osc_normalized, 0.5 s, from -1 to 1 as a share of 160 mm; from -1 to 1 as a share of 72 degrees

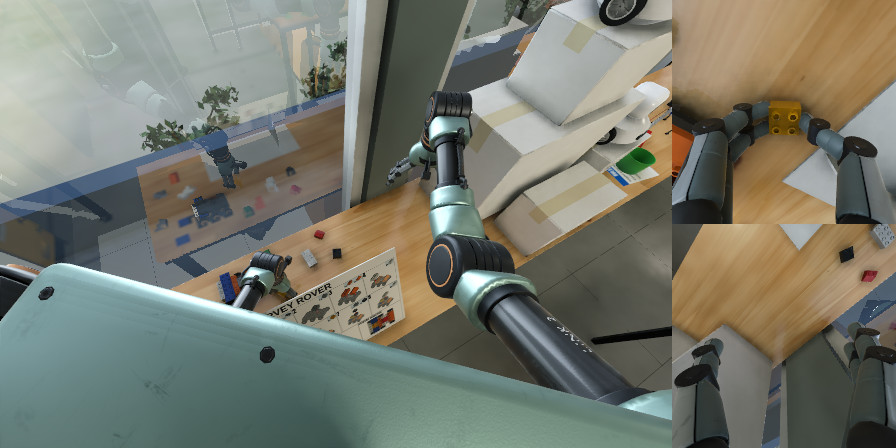R 615 -91 334, 0 0 -100, 0 100 0, 126, tips 0 -75 146, 12 74 147, -12 74 147. L 318 249 22, 0 0 -100, -26 -96 0, 26, tips 0 22 145, 12 -21 146, -12 -20 146. Base. Camera 118 16 928, 47 12 -87, 24 -97 0

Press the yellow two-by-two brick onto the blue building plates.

[0.000, -0.002, 0.000, 0.000, 0.000, 0.000, -1.00, 0.000, 0.000, 0.000, 0.000, 0.000, 0.000, 0.000, 0.000, 0.000, -0.075, 0.327, 0.406, 0.006, 0.001, 0.232, 0.83, 0.000, -0.014, -0.007, 0.000, 0.023, -0.008, 0.000, 0.022, -0.011, 0.000, 0.000, 0.000]
